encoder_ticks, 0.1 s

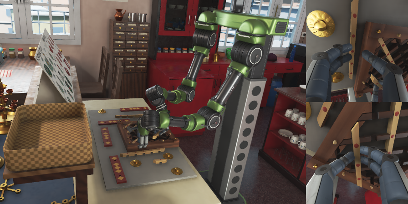R joints -33 18 92 37 -113 92, 458 78 80, 7 -8 -99, 70 -71 10, 6, tips 0 -12 144, 12 12 146, -12 11 147. L joints 10 22 82 57 -104 97, 598 182 86, 1 -26 -97, 3 -97 26, 19, tips 0 19 145, 12 -18 147, -12 -17 146. Torso joints 588. Base. Camera 961 1331 808, -31 -87 -37, -95 31 8
1674,2256,3097,2465,758,3100,6,0,-12,144,12,12,146,-12,11,147,2157,2302,2979,2694,861,3154,19,0,19,145,12,-18,147,-12,-17,146,588,0,0,2048

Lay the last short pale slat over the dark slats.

1673,2256,3093,2462,759,3096,0,0,4,137,12,-2,140,-12,-3,140,2157,2302,2979,2694,861,3154,19,0,19,145,12,-17,147,-12,-17,146,588,0,0,2048
